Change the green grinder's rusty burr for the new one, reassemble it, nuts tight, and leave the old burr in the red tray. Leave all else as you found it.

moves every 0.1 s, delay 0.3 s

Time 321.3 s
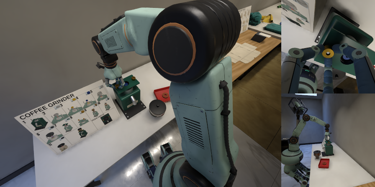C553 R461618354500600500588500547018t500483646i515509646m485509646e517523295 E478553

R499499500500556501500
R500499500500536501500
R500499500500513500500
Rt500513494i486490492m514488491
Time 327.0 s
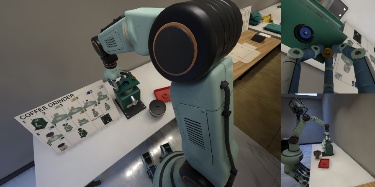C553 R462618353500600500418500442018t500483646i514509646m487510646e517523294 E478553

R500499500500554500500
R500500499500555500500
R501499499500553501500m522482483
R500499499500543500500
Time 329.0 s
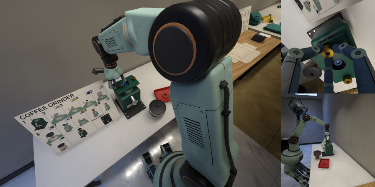C553 R462618354500600500545500589018t500483646i514508646m486509646e517523295 E478553

R499499499500524500500
R499499499500519500500
R499499499501512500500i476486484m520478483
R499499499501509500500
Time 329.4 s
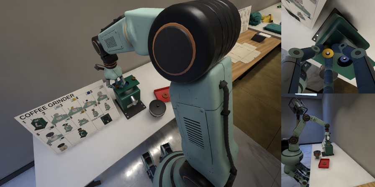C553 R462618354500600500575500566018t500483646i515508646m487510646e517523295 E478553

R500500500500497500500
R500500500499493500500
hold
hold
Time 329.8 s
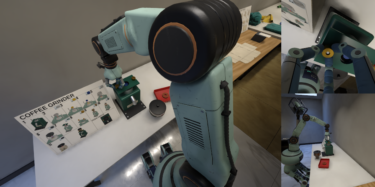C553 R462618353500600500585500553018t500483646i515507646m487510646e517523294 E478553

hold
R499500499500499500500t500511495i487493493m511490493
R499500499501498500500t500499500i499500500m501500500
Rt500498500i502501500m498501500
R500499500500499500500t500496500i503502500m497501500
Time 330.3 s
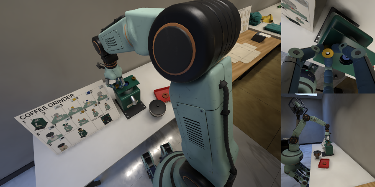C553 R462618354500600499582500558018t500482646i515508646m486509646e517523295 E478553

R500492500500496500500t500493500i506503500m493502500
R500484500500491500500i506503500m492502500
R501481500500475500500t500496500i504502500m495502500
R502482502500459500500t500499500
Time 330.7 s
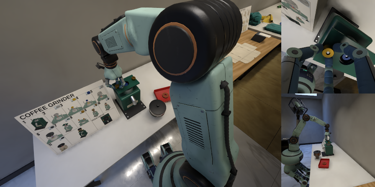C553 R462618354500600500580500560024t500479646i517510647m484511646e517523295 E478553

R504482503499451500500
R506482504499448499500
R507484506500447500500
R509486507500447500500
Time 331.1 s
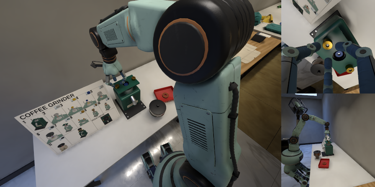C553 R462610354500600500547500588035t500474647i522512647m478513646e519522293 E478553

R512488508500448499500
R513490509500447499500
R514494510500448500500
R515497511499447500500
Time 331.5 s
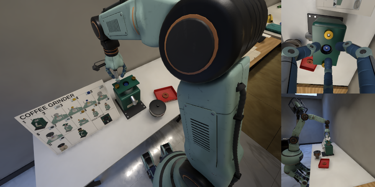C553 R466603357500600500470500595035t500474647i522512647m478513646e521520292 E478553

R516499511500448499500
R515500511500448499500
R515501511500447499500
R515503510500448500500
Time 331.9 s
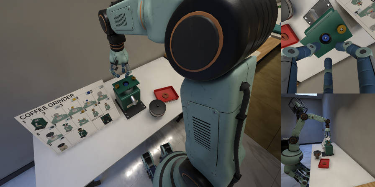C553 R472601361499600500412500547035t500474647i522512647m478513646e523520293 E478553

R515505510500448500500
R514507510500447499500
R512511509500448499500
R510514507500447500500
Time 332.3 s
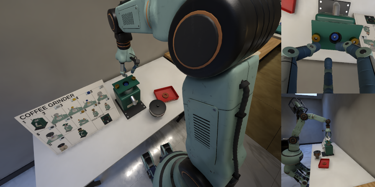C553 R479601366499600500405499470035t500474647i522512647m478513646e525520294 E478553

R508516506500448500500
R506517504500448500500
R504517503500448500500
R502517501500453500500
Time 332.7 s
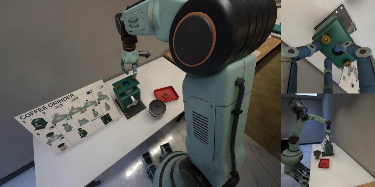C553 R484606369500600500453500412035t500474647i522512647m478513646e526521296 E478553

R501518500500468500500
R500517500501485500500
R500511500
hold
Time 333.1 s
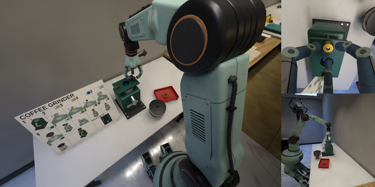C553 R485614370500600499523500403035t500474647i522512647m478513646e525522298 E478553

hold
R500500500500501500500t500505500i496498500m503498500
R500500500500502500500
R500500500500504500500t500505500i496498500m503498500
R501500500500509500500t500505500i496498500m504498500
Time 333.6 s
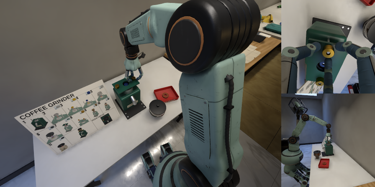C553 R485618371500600500530500405035t500474647i522512647m478513646e525523299 E478553

R501500500500526500500t500505500i496498500m504498500
R500500500500544500500t500505500i496498500m504498500
R500500500500552500500t500499500i495497500m504497500
R500500500500554500500t500505498i493497497m505496498
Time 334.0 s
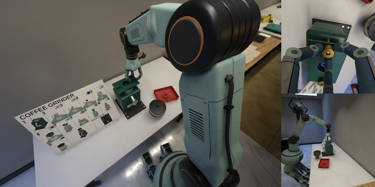C553 R485618371500600500523500403025t500480647i518510647m481511646e525523299 E478553

R499500500500555500500t500513493i483493490m515490491
R499501500500555500500t500521489i475488483m524485484
R499500501500554500500t500521488i473487481m525484482
R499499501501555500500t500520489i474488483
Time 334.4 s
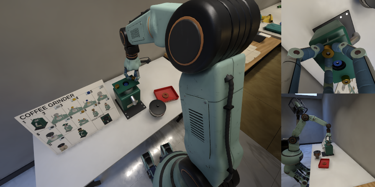C553 R485618371500600500453500412021t500482647i516507647m484511647e524523300 E478553

R499499501501554501500
R499499501501554501500m523484484
R500499501500554500500i473490483
R500499501500555500500
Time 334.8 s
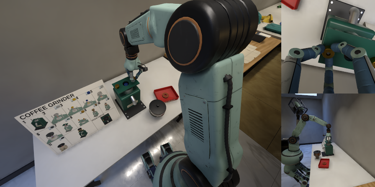C553 R485618370501600500403501475018t500484646i516506646m486511646e524523300 E478553

R500499501501555501500
R500499501501552501500
R500499501500543500500
R500499501500531500500
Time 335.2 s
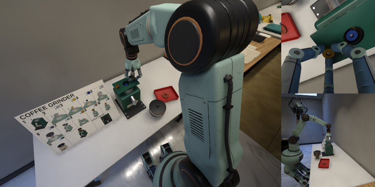C553 R485618370500600500415501553018t500484646i516506646m486511646e524523300 E478553

R500499501500526500500i473491483m522483483
R501499501501526500500
R501499501501525500500
R501499501500525500500
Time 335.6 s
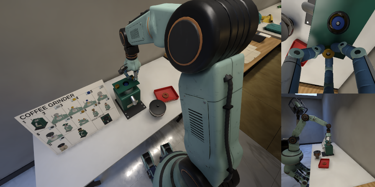C553 R485618370500600500464500593018t500484646i516506646m486511646e524523300 E478553

R501499501500525500500
R501499501501525500500
R501499501501526500500i471493483m521482484
R500500500500498500500
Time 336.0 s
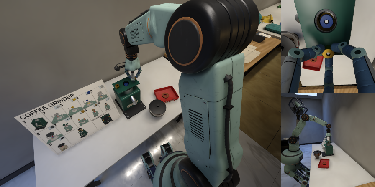C553 R485618370500600500501500600018t500484646i516506646m486511646e524523300 E478553

Ri469498483m518478485
hold
hold
Rm519478484
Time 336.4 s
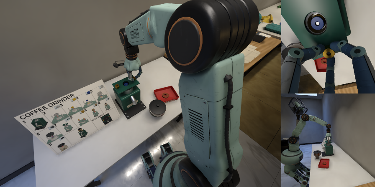C553 R485618370500600500523500597018t500484646i517503646m488513645e524523300 E478553

Rt500517491i473497486m518481486
R501500500500499500500t500507497i489497496m508492496
Rt500499500i501500500m500501500
R501500500500499500500t500497500i502501500m498501500
R500500500t500496500i503503500m496502500
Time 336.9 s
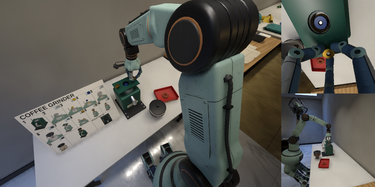C553 R485618370500600500517500599018t500484646i517504646m487512646e524523300 E478553

R500493500t500485500i511510500m486505500
R501483500t500474500i524519499m475510500
R508477493t500466500i530522499m468514500
R518477485t500463500i532521500m465517500
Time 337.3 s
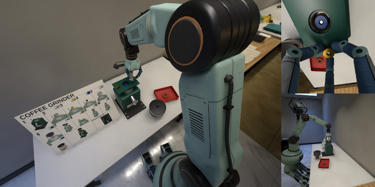C553 R485618370500600500516500599025t500480646i520506646m484514646e524523299 E478553

R528485476t500472500i525516500m473515500
R535496470500499500500t500482500
R538506468
R538512468m497501500
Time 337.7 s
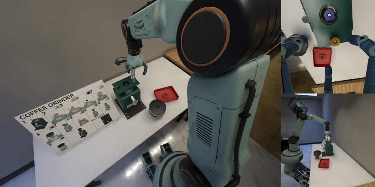C553 R491609366500600500516500599102t500441647i552529647m449530647e528519294 E478553

R535518470t500499500m499500500
R533524471
R530530473499499499500
R527535477
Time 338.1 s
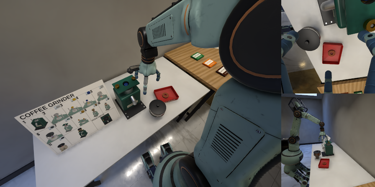C553 R507612353500600501515500599127t500429647i562536646m438536647e536513281 E478553

R523539481500499500500
R518539485
R512533489
R508525493
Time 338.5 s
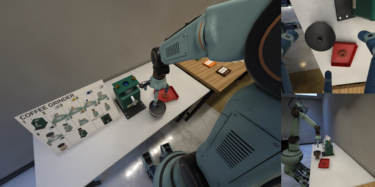C553 R520626342500600500514500599128t500428647i562536646m438536647e539511275 E478553

R504514497
R501505499
hold
hold
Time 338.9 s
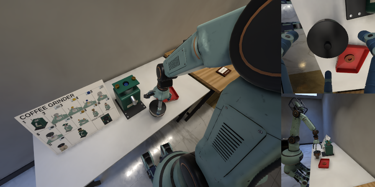C553 R525639337500600500513500599128t500428647i562536646m438536647e539512279 E478553

R500507501
R500516501
R500526501
R500530501
R500527500
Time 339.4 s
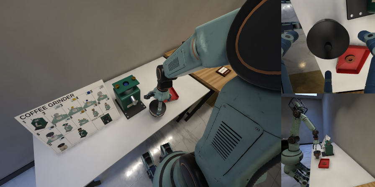C553 R525641338500600500513500599128t500428647i562536646m438536647e538512281 E478553

R500519500
R500510500
hold
hold
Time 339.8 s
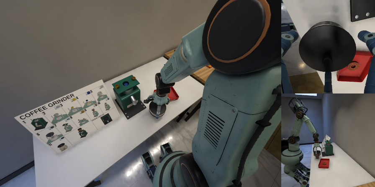C553 R525652338500600500514500599128t500428647i562536646m438536647e536517291 E478553

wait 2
Rt500506500i495497500m504498500
R501500499
hold
Ri495497500m504498500
Ri495497500m504498500
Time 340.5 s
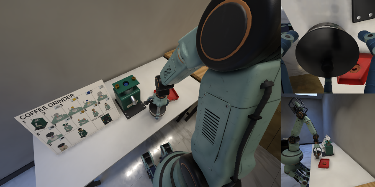C553 R525655338500600500513500599126t500429647i562535646m438536647e535518293 E478553

Rt500496500i495497500m504498500
Ri495497500m504497500
Ri495497500m504497500
Ri499500500m504497500
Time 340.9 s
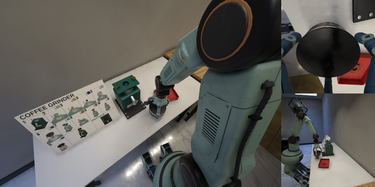C553 R525655337500600500513500599114t500434647i555532646m443533647e535518293 E478553

Rm504498500
R500500500m500500499
Rt500509500i492496500m505497500
Rt500515501i484491500m513492500
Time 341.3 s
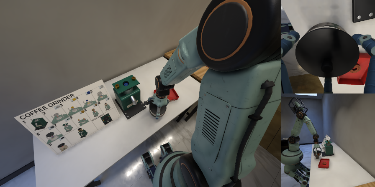C553 R525655338500600500513500599111t500430647i552529646m447530647e535518293 E478553

Rt500521500i476486498m522487499
Rt500518500i476486497m524487498
hold
R500495500500499500500i476487497
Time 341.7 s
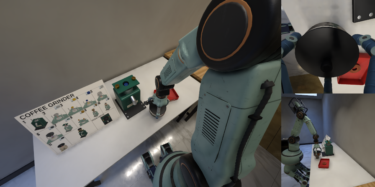C553 R525655338500600500513500599104t500436647i550529646m449529646e535518293 E478553

R500486500
R496473502500498500500
R489460505500495500500
R483454508500494500500
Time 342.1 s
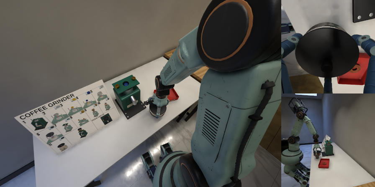C553 R525654337500600500513500599102t500438647i549529646m449529646e535517292 E478553

R478452511500493500500
R476452512500493500500
R476451512499493500500
R476451512499493500500
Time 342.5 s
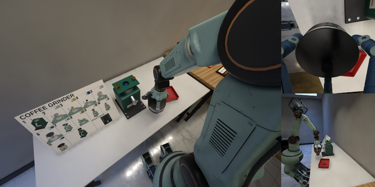C553 R521639340500600500507500600102t500438647i549529646m449529646e537513282 E478553

R476453512500493500500i475490497m524488498
R475453513500493500500
R475453513500493500500
R472455514500493500500
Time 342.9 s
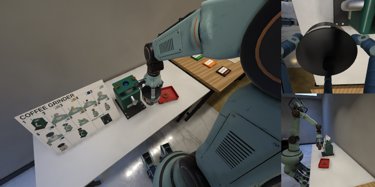C553 R510618344500600500496500600102t500438647i550527646m449529646e539511275 E478553

R467460516500493500500
R461469519500493501500
R456477522500493501500i475491497
R457490522500493500500
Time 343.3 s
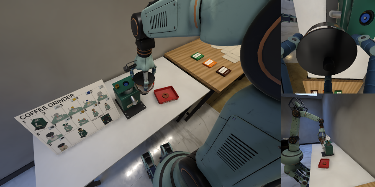C553 R499597350500600500485500599102t500438647i549527646m449530647e538511276 E478553

R461506520500494500500
R472517514500495501500
R487522506501496501500
R498517501
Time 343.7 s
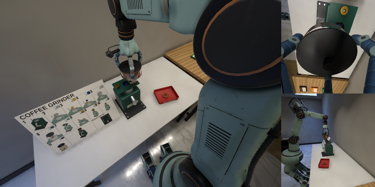C553 R481587359501600500475500597102t500438647i549528646m449530647e529516287 E478553

R501508499t500515500i474491497m524487498
hold
hold
hold
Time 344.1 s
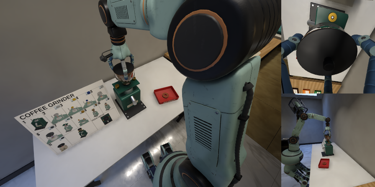C553 R473595362500600500469500595102t500439647i549528646m448530647e524520292 E478553

R499500500
R498501500
hold
hold
hold
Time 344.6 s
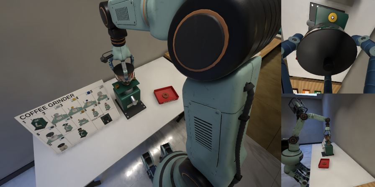C553 R473596362500600500469500595102t500439647i548529647m448529647e524520292 E478553

Ri475492497m525489498
R500500500
R500501500
R500503500
R500505500
R500499500
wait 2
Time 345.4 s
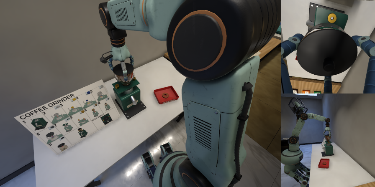C553 R473596362500600501469499595102t500439647i548530646m447530646e524520293 E478553

hold
Rt499513500m526489498
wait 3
R501500500
R501502500
R500504500
R500499500
hold
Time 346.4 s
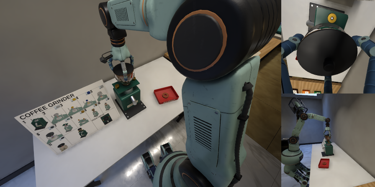C553 R473596362500600500469500595102t500439647i548530646m447530646e524520292 E478553

Rt499513500m527490498
Rt499513500
R500500500t499513500
Rt499512500
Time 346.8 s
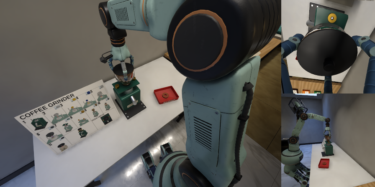C553 R473596362500600500469500595102t500440647i548530646m447530646e524520292 E478553

Rt499512500
Rt499512500i476491497
R500499499t499512500
Rt499512500
R500500499t499512500
R500501500t499512500
R500503500t499512500m527490498
R500505500t499512500
R500499500t499512500
Rt498511500
Rt498511500
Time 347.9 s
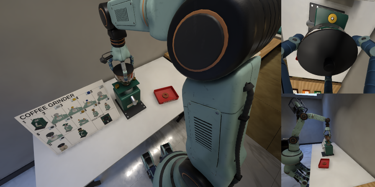C553 R473596362500600501469499595102t500440647i548530646m448531646e524520292 E478553

Rt498511500
Rt498511500
Rt498511500i475492497
R500500500t498511501
R500501500t498511501
Rt498511500
R500502500t498511500
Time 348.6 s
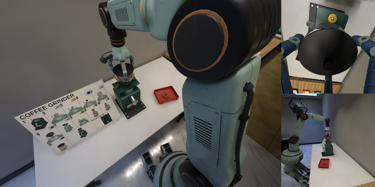C553 R473596362500600500469500595102t500440647i548530646m448531646e524520292 E478553

Rt498511500
Rt498511500
R501501500t498511500
R501500500t498511500
Rt498511500
R499499499t498511500
Rt498510500
R499500500t498510500i475493497
R500501501t498510500m527490498
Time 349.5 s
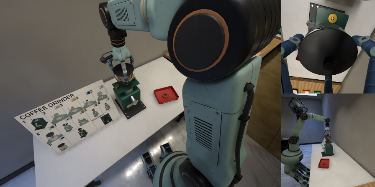C553 R473596362500600500469500595102t500440647i548530646m448531646e524519292 E478553

R500502501t498510500
R500503500t498510500
Rt498510500
R500501500t498510500
R500500501t498510500
Rt498510500
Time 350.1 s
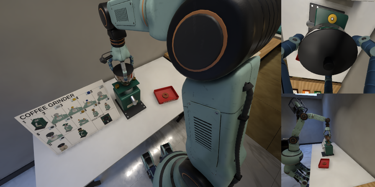C553 R473596362500600500469500595102t500440647i548530646m448531646e524520292 E478553

R500501501t498510500
R500502501t498510500
Rt498510501
R500503500t498510501
R501502501500500500500t498510501
R501501501t498511500m528490498
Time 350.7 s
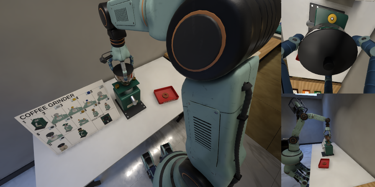C553 R473596362500600500469500595102t500440647i548530646m448531646e524520293 E478553

R500501501t498511500
Rt498511500
R500502500t498510500m527490498
Rt498510500
Rt498510500
R502501500t498510500
R503501500t498510500
R502501500t498510501
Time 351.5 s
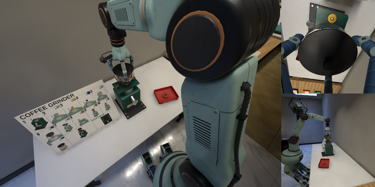C553 R473596362500600500469500595102t500440647i548530646m448531646e523520293 E478553

R501499499t498510501m528490498
R501500498t498510501
R501500499t498510500m527490498
R500499499t498510500i474492497
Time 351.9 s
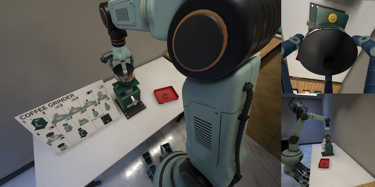C553 R473596362500600500469500595102t500440647i548530646m448531646e524520292 E478553

R499499499t498510500
R499501500t498510500
Rt498510500
R500502500t498510500
